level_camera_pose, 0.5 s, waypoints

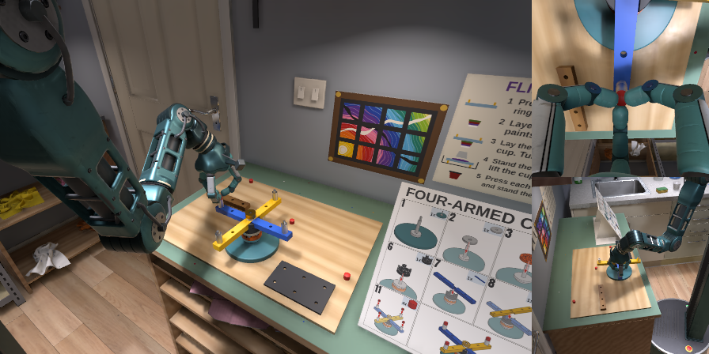R -131 436 643, 6 100 -4, -90 4 -42, 10, tips 0 -12 134, 12 7 135, -12 7 135. Base. Camera 547, -1 50 87, 100 1 0
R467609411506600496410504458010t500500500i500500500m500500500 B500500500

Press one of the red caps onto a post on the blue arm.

R468607410504600496409502458006t500518487i475485477m524486477
